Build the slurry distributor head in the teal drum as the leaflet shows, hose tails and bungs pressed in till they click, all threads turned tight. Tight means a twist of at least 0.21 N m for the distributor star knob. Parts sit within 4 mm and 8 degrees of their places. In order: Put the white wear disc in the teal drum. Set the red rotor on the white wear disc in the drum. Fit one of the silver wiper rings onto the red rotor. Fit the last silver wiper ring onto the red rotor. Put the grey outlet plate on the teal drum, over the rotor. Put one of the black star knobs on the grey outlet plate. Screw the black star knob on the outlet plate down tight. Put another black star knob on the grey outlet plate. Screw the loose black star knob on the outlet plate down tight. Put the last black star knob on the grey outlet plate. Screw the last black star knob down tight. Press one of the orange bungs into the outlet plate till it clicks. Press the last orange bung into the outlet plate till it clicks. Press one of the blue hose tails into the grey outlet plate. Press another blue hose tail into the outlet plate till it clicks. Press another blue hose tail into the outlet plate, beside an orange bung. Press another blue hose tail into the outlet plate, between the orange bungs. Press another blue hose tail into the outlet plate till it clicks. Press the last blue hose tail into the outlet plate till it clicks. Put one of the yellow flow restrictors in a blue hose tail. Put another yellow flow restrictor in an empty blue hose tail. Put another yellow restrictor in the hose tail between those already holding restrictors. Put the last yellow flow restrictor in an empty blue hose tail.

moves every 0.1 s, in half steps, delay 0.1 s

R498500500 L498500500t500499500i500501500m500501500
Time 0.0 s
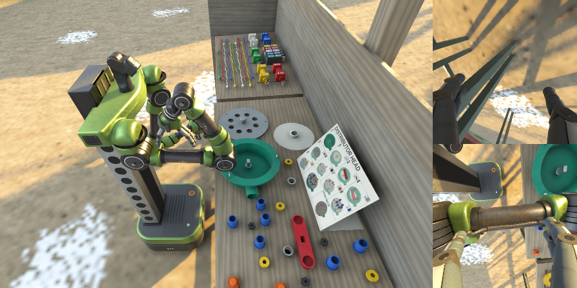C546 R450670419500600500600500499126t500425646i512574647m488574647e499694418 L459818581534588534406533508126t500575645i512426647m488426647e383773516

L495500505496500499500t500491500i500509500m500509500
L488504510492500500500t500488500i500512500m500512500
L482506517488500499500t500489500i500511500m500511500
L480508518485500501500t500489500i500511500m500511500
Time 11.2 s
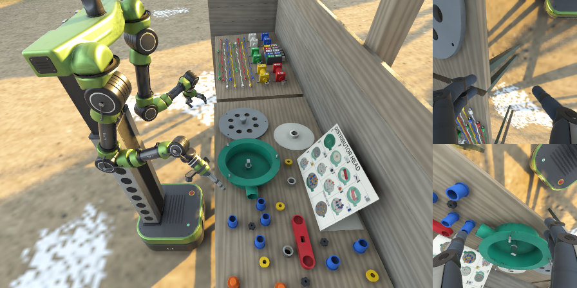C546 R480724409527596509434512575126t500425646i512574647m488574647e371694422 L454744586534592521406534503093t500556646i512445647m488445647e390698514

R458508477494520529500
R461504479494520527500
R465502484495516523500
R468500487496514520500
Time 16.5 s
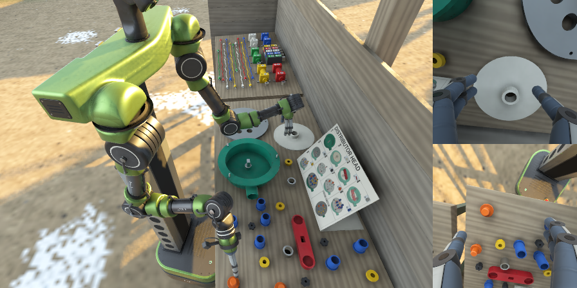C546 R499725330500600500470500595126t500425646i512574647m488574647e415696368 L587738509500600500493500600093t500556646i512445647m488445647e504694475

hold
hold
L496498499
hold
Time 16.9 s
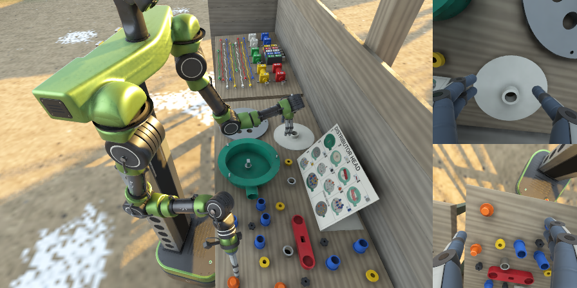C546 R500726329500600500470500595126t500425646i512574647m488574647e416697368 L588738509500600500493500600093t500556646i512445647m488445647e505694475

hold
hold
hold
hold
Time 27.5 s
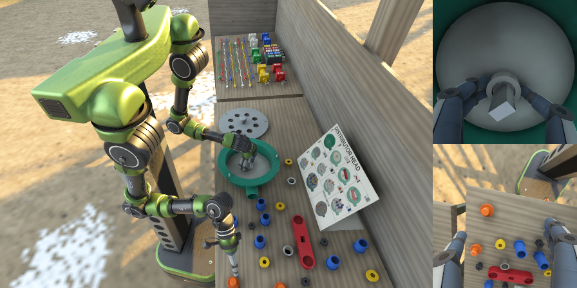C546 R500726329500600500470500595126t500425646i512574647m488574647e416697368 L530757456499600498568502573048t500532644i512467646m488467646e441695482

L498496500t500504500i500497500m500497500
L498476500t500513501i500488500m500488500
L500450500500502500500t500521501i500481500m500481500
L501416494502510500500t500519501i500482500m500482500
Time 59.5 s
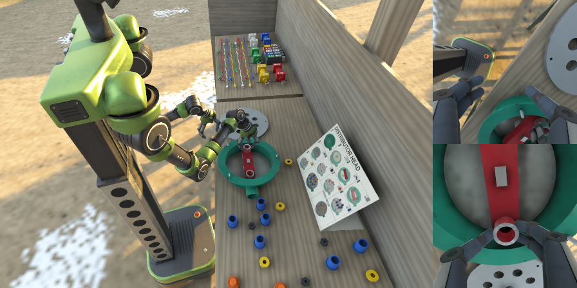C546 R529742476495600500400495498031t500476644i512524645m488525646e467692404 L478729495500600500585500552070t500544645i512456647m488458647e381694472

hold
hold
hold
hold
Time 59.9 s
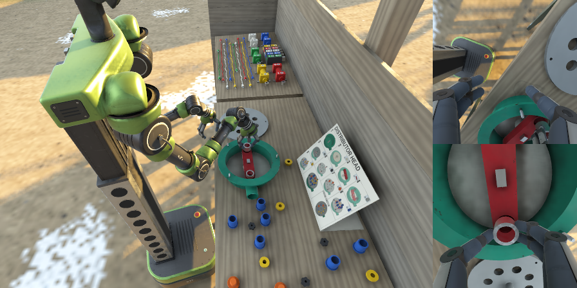C546 R529740476495600500400495498031t500476644i512524645m488525646e467692404 L478729495500600500585500552070t500544645i512456647m488458647e381694472

hold
R498500498
R498504498500500502500
R496510499
R498512500
R498512498
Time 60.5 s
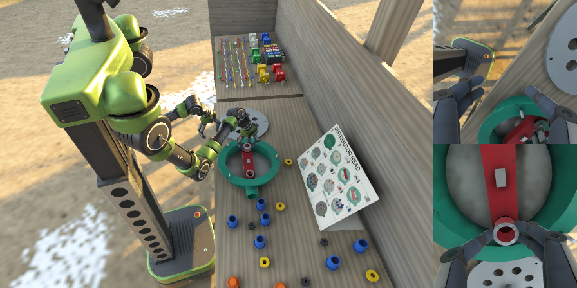C546 R529741476494600500400494498031t500476644i512524645m488525646e467692404 L478729495500600500585500552070t500544645i512456647m488458647e381694472

R498512498
R498514498
R498514498
R498514498
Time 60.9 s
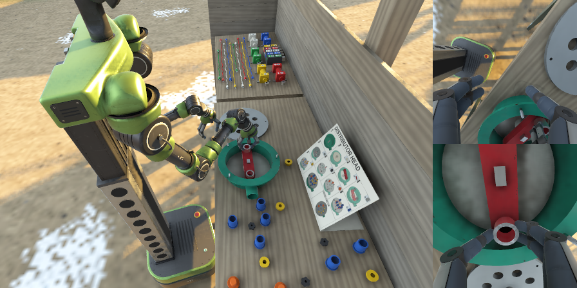C546 R529744477494600500400494498031t500476644i512524645m488525646e467692404 L478729495500600500585500552070t500544645i512456647m488458647e381694472

R498512498
R498508498
hold
hold
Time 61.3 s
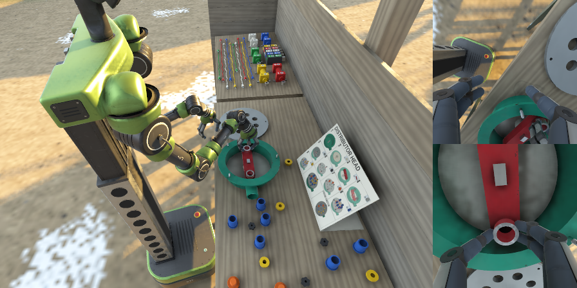C546 R529746477494600500400494498031t500476644i512524645m488525646e467692404 L478729495500600500585500552070t500544645i512456647m488458647e381694472

hold
R498500498t500525491i500477491m500476491 L512502513500496500500
Rt500508498i500493498m500492498 L528504531500492500500
Rt500499500i500501500m500501500 L553510557500486500500
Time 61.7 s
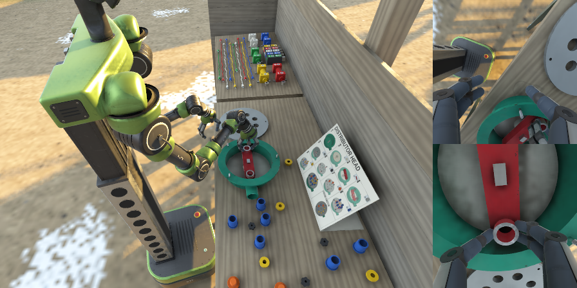C546 R529746477494600500400494498032t500475644i512524646m488525646e467692404 L479729496500600500585500553070t500544645i512456647m488458647e381694471

Rt500498500i500502500m500502500 L575514580500480500500
R498498498t500497500i500503500m500503500 L591516598500474500500
R500492498t500496500i500504500m500504500 L601518610502470500500
R501474496t500486500i500515500m500514500 L604518615502470498500
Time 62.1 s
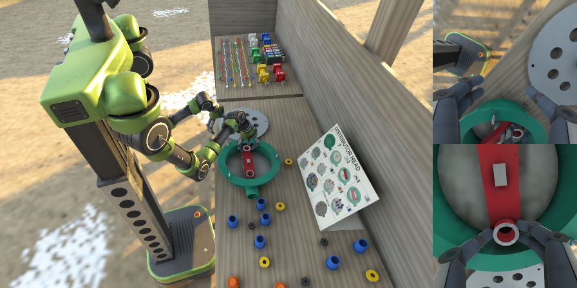C546 R529746476494600500400494498038t500472644i512527646m488528646e467692404 L491731509499600499578501562070t500544645i512456647m488458647e396699471

R505456487t500484501i500517501m500516501 L606518617502470498500
R523450452500506500500i500513501 L606518617502470498500
R545454414500510498500i500507500 L606518615502468498500
R567468379500514498500m500502500 L606520613502468498500
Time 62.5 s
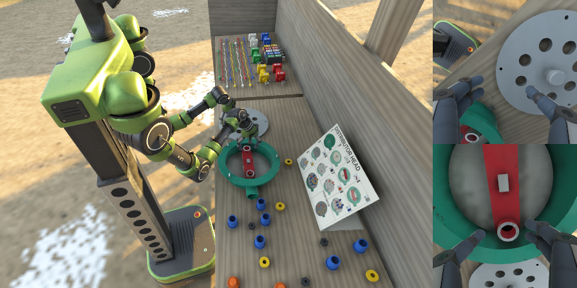C546 R532739471495600500400495500070t500456645i512543647m488543647e467693401 L511735530500600499565501576070t500544645i512456647m488458647e424700481

R577484361501516496500 L603522608502470498500
R581494354499516496500t500499500 L591530598502472498500
R582498350499518496500 L573538579500476500500
R582498350499518496500 L546544551
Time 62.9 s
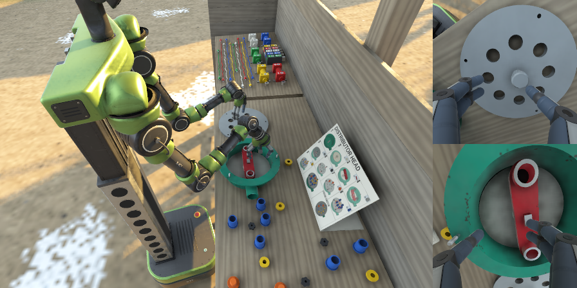C546 R545737449496600501400496509071t500455645i512544646m488544647e467696392 L526740547499600499552501586070t500544645i512456647m488458647e442696492

R582498350499518496500 L523544525502490498500
R582500350499516496500 L509532508
R582502348499516496500
R584504348499516496500
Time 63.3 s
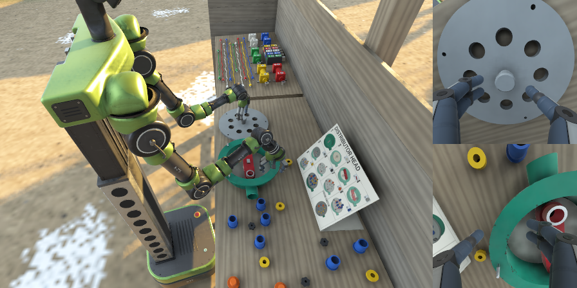C546 R559737425498600501402498518072t500455645i512544646m488544647e469697385 L529746551500600500548500588070t500544645i512456647m488458647e445695494

R584506350498518498500 L498500498500500500500
R584508350498518498500
R581512352498518498500
R581514352498516498500
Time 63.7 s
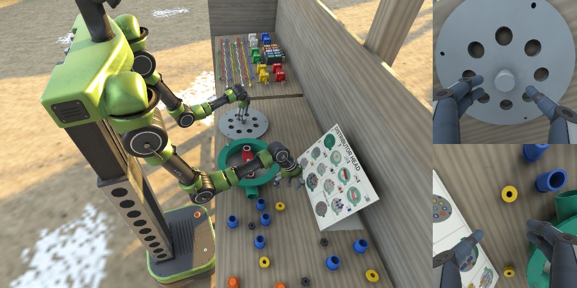C546 R573739401499600501404499528072t500455645i512544646m488544647e475695380 L530746550500600500548500588070t500544645i512456647m488458647e445695494

R581514352498516498500
R582514350498516500500
R584514350498518500500 L498498498
R583516352498518500500
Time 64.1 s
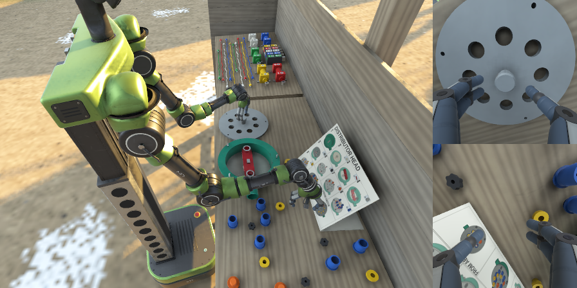C546 R587742377499600501407499536072t500455645i512544646m488544647e485692375 L530746550500600500548500588070t500544645i512456647m488458647e445695494

R580518356498516498500
R571526370498514498500
R558534392498514498500
R536542428
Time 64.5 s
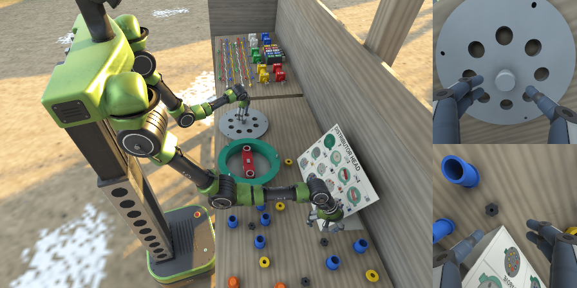C546 R600746356499600500410499544072t500455645i512544646m488544647e498685368 L530746550500600500548500588070t500544645i512456647m488458647e445695494

R519544461
R505532485
R501518496500502500500
R498504500
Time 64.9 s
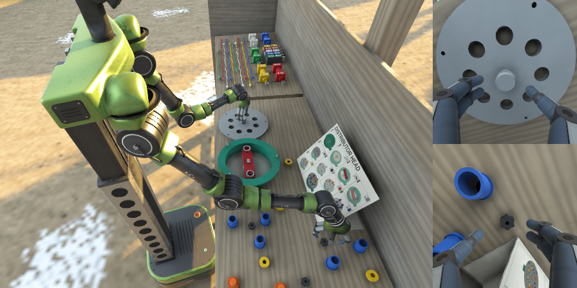C546 R602752351499600500412499547072t500455645i512544646m488544647e502682366 L530746550500600500548500588070t500544645i512456647m488458647e445695493

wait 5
R498498502
hold
hold
L498514502t500491500i500508500m500508500
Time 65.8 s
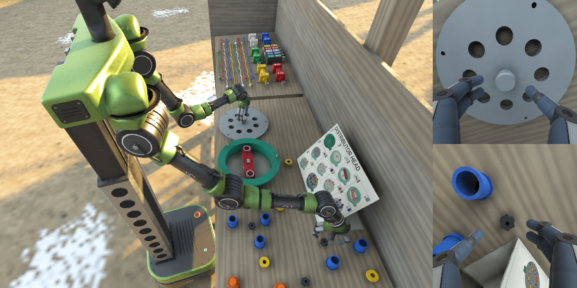C546 R602752351499600500412499547072t500455645i512544646m488544647e502682366 L530746550500600500548500588070t500544645i512456647m488458647e445695493

L497530503t500488500i500512500m500512500
L497544505t500488500i500512500m500512500
L499548506t500488500i500512500m500512500
L497542503t500488500i500512500m500512500
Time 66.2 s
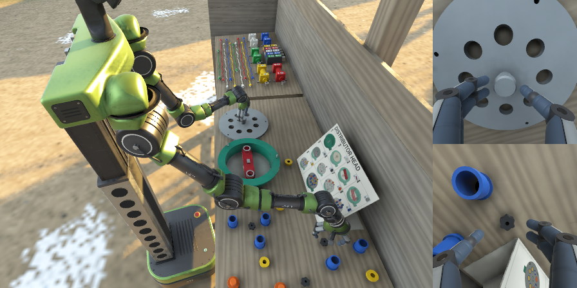C546 R602752351499600500412499547072t500455645i512544646m488544647e502682366 L530752551500600500548500588045t500531645i512468647m488469647e445695494

L498530502t500488500i500512500m500512500
L498516500500500498500t500495500i500512500m500508500
Lt500486495i500509497m500511496
Lt500473487i500517493m500519492
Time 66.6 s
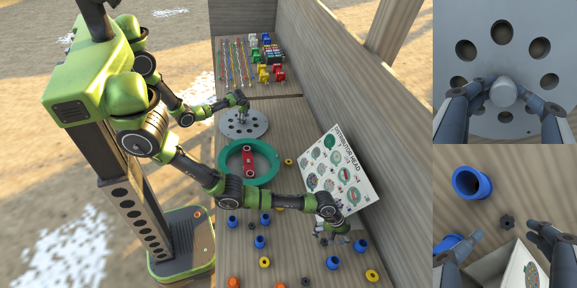C546 R602752351499600500412499547072t500455645i512544646m488544647e502682366 L530756551500600500548500588028t500524646i512479647m488478647e445695494

Lt500473486i500516492m500519491
Lt500472487i500520493m500522492
Li500520493
R496496499
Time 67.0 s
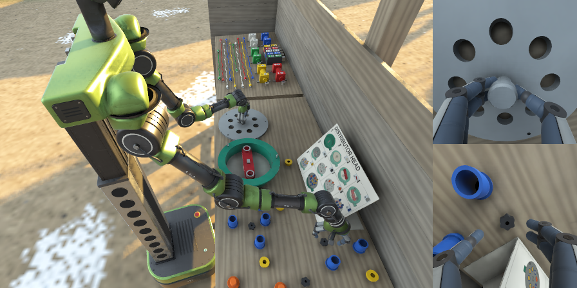C546 R602752351499600500412499547072t500455645i512544646m488544647e502682366 L530757551500600499548501588023t500520643i512480645m488479645e445695494

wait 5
L498490500
hold
Li500521492m500524491
Lt500470485i500525490m500527489
Lt500467482i500528488m500530487
Lt500465480i500529487m500531486
hold
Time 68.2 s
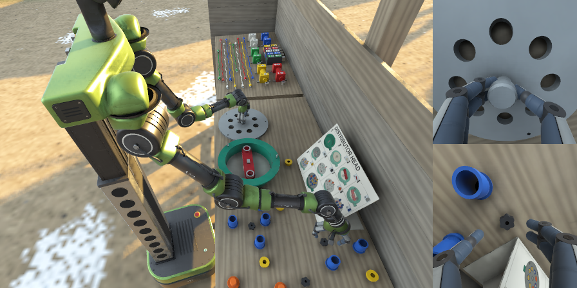C546 R602752351499600500412499547072t500455645i512544646m488544647e502682366 L530757551500600499548501588022t500519644i512480646m488479646e445694494

L498486500m500531486
L498466500
L497440497
L497406495
R496498499 L497374487500500500500t500467482i500530486m500532485
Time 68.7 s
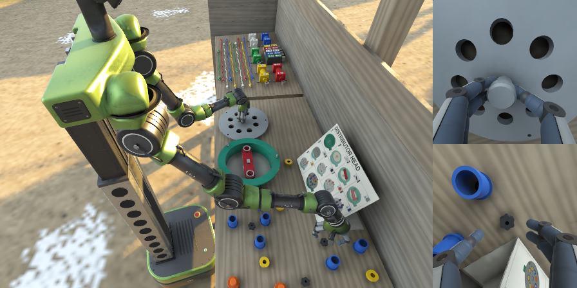C546 R602752351499600500412499547072t500455645i512544646m488544647e502682366 L530752551500600500548500588022t500518643i512479646m488479646e445695494

L499362469498500502500
L498370442
L498394414495500503500
L497418391
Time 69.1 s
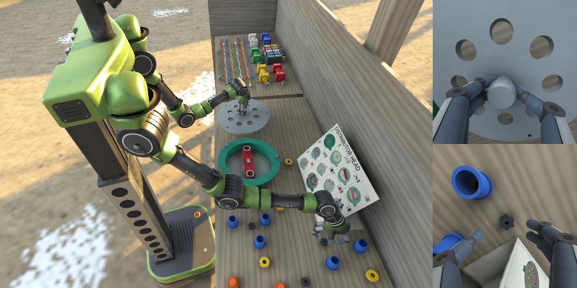C546 R602752351499600500412499547072t500455645i512544646m488544647e501682366 L529734547500600499548501588022t500518643i512479646m488479646e445695493

L496440374
L497454364497500503500
L496464360495500503500
L496470360
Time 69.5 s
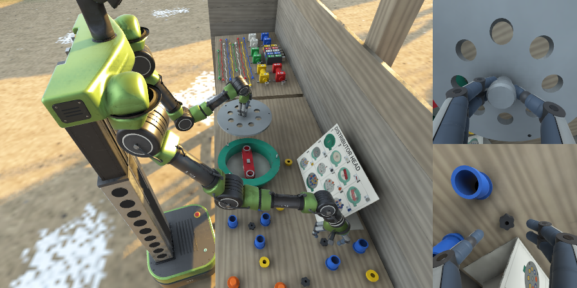C546 R602752351499600500412499547072t500455645i512544646m488544647e502682366 L529724529499600498548503588022t500518643i512479646m488479646e444696487

L495474362
L497478362
L498480360
L496486360
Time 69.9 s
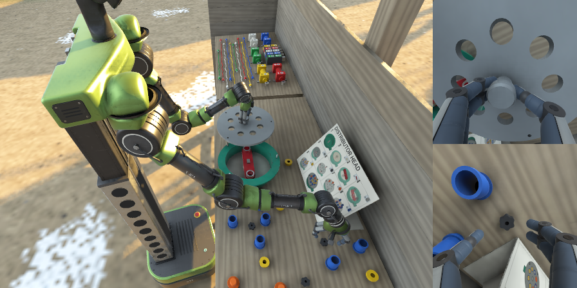C546 R602752351499600500412499547072t500455645i512544646m488544647e502682366 L529720503498600497548504588022t500518643i512479646m488479646e442697480

L496488360
L496492360
L496494360
L497496364
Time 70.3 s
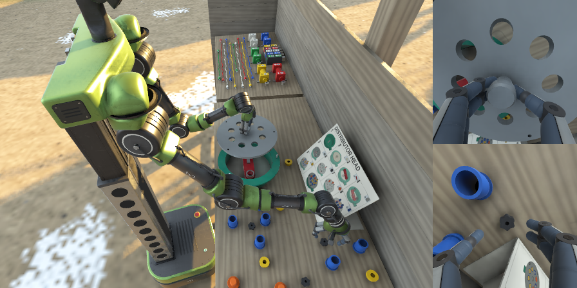C546 R602752351499600500412499547072t500455645i512544646m488544647e502682366 L529720484498600497548504588022t500518643i512479646m488479646e442697475

L497498372
L496502387t500468483i500531485m500533484
L495510417
L497516448
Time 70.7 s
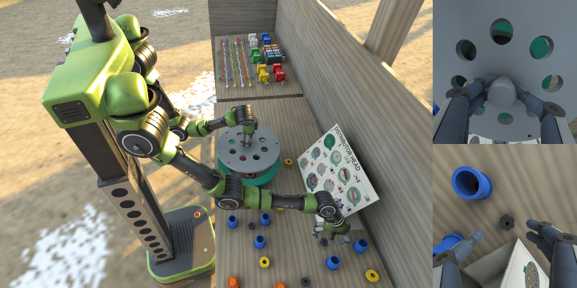C546 R602752351499600500412499547072t500455645i512544646m488544647e502682366 L529721460498600497548504588022t500518643i512479646m488479646e444696468

L497512477
hold
hold
hold
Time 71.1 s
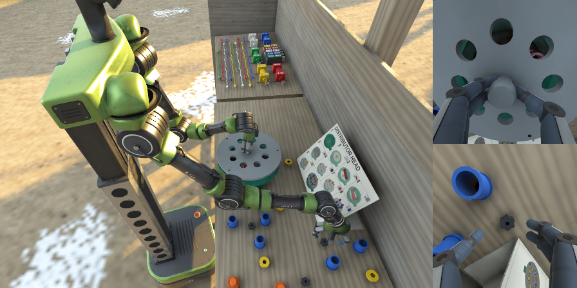C546 R602752351499600500412499547072t500455645i512544646m488544647e502682366 L529724456497600496548504588022t500518643i512480646m488479646e444696468

hold
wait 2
L496494501
L496496501
hold
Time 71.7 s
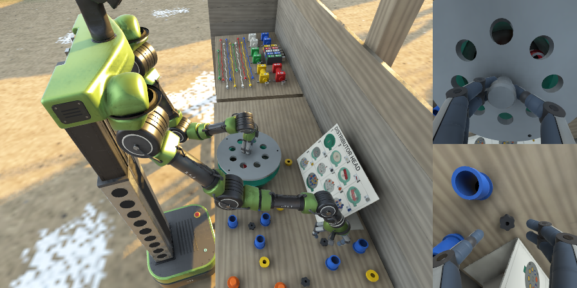C546 R602752351499600500412499547072t500455645i512544646m488544647e502682366 L529724455497600496548505588022t500518643i512480646m488479646e444696468

hold
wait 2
L497494503498500500500
L499500506496500499500
L499504506494500501500
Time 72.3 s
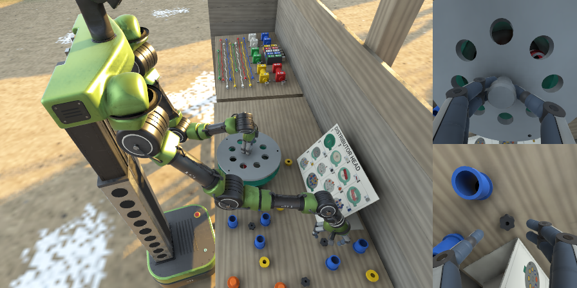C546 R602752351499600500412499547072t500455645i512544646m488544647e502682366 L529724455497600496548505588022t500518643i512480646m488479646e444696468

L499506506
L499506504
L497506503
L498508502t500469484m500533483
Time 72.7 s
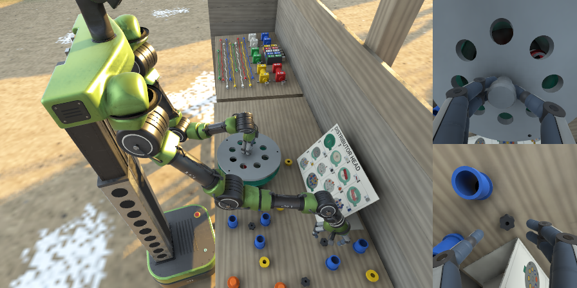C546 R602752351499600500412499547072t500455645i512544646m488544647e502682366 L529727456497600493548507588022t500518643i512480646m488479646e443696469

L498508502
L498506502
L498506502
L496506501
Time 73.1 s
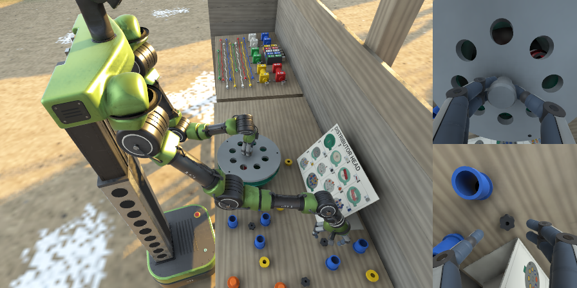C546 R602752351499600500412499547072t500455645i512544646m488544647e502682366 L530729456497600493548507587022t500518643i512480646m488479646e443696469

L496508501
L498508502
L498508502
L498506502
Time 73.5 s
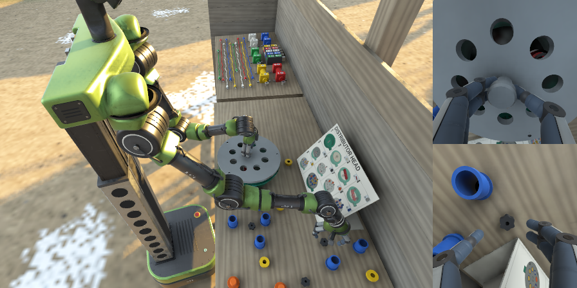C546 R602752351499600500412499547072t500455645i512544646m488544647e502682366 L530731456497600493548507587022t500518643i512480646m488479646e442697469

L496506501
L496506501
L496508501
L498508502
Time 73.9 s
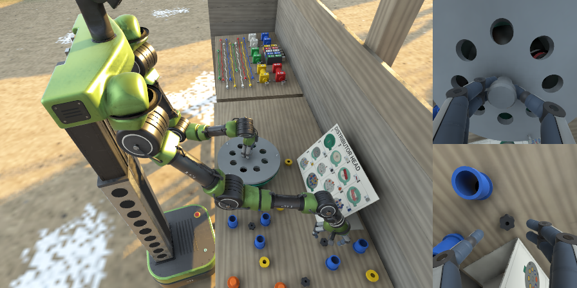C546 R602752351499600500412499547072t500455645i512544646m488544647e502682366 L530734456497600493548507587022t500518643i512480646m488479646e442697469

L498508502
L498506502
hold
hold
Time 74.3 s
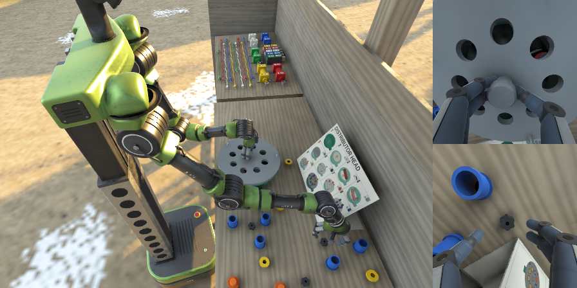C546 R602752351499600500412499547072t500455645i512544646m488544647e502682366 L530736456497600494548507587022t500518643i512480646m488479646e442697469

hold
L496502501t500473488i500527488m500529487
L496508501t500488496i500512496m500513496
Lt500501500i500499500m500499500
Lt500502500i500498500m500498500
L498506502t500503500i500497500m500497500
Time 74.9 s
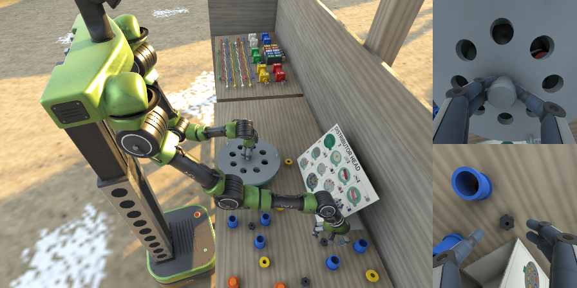C546 R602752351499600500412499547072t500455645i512544646m488544647e502682366 L530736456497600493548507587025t500520643i512479646m488478646e441697469

L495502503t500503500i500496500m500497500
L490496506500502500500t500512501i500489500m500489500
L481492514t500521502i500482501m500482501
L465488529500500498500t500524502i500478501m500478501
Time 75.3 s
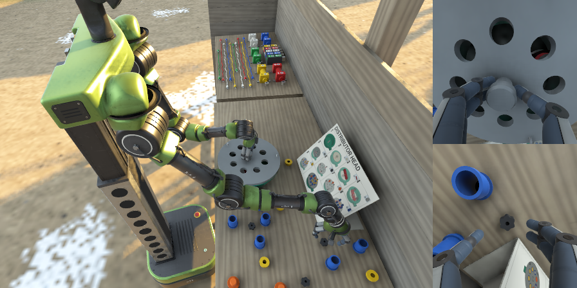C546 R602752351499600500412499547072t500455645i512544646m488544647e502682366 L529737456497600493548507587033t500524644i512474646m488474646e441697469

L451486547m500484500
L435486562502498498500t500510500
L425486574504496499500
L421490581504494499500
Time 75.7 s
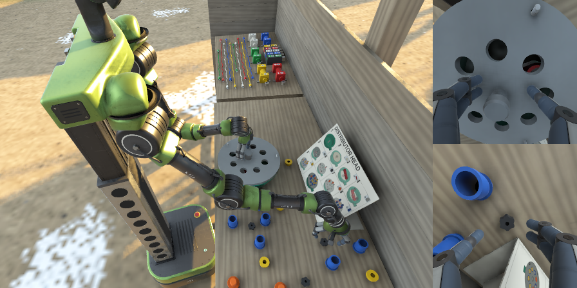C546 R602752351499600500412499547072t500455645i512544646m488544647e502682366 L523735462498600494548507587077t500547646i512454647m488454647e434699472

L420492585504492499500m500499500
L422496587502490498500
L421498589504488499500
L423500592504488499500
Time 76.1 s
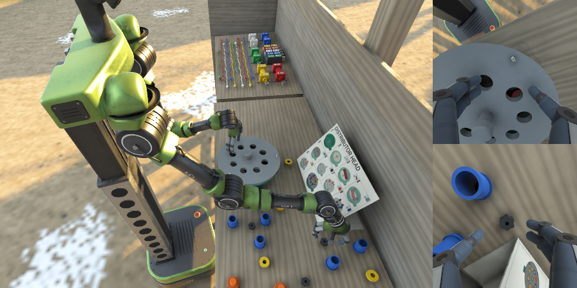C546 R602752351499600500412499547072t500455645i512544646m488544647e502682366 L509734477499600496544504590079t500549645i512453647m488452647e418701477

L423502592504486499500
L423502592504486501500
L423502590504486501500
L425500590504486499500
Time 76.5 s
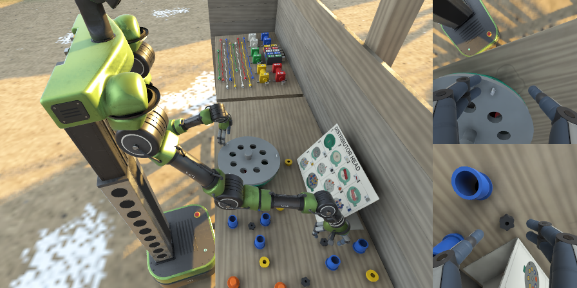C546 R602752351499600500412499547072t500455645i512544646m488544647e502682366 L498734490500600497538503593079t500549645i512453647m488452647e408701478

L425500590504486499500
L423500590504486499500
L423502590504486501500
L423502590502488500500
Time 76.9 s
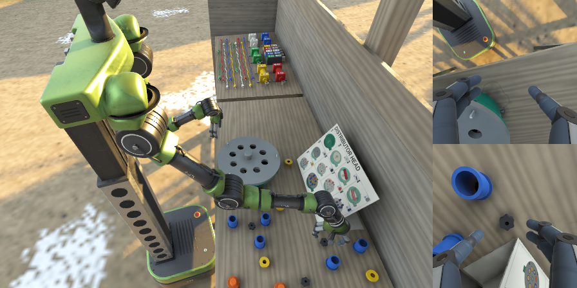C546 R602752351499600500412499547072t500455645i512544646m488544647e502682366 L485734507500600499530501595079t500549645i512453647m488452647e396699473

L425502590502488500500
L425500590502486500500
L423502592502486500500
L423502590502484500500
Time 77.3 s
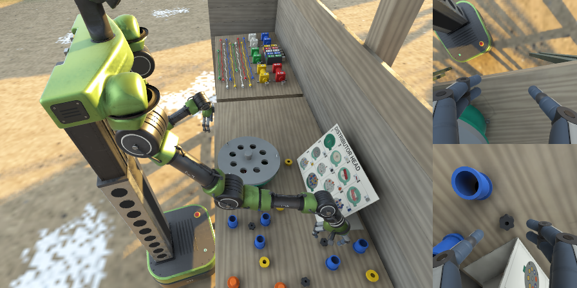C546 R602752351499600500412499547072t500455645i512544646m488544647e502682366 L474735520500600499524501597079t500549645i512453647m488452647e394698467

L421504589502484500500
L420508585502482500500
L416512584502480500500
L417514582502478500500
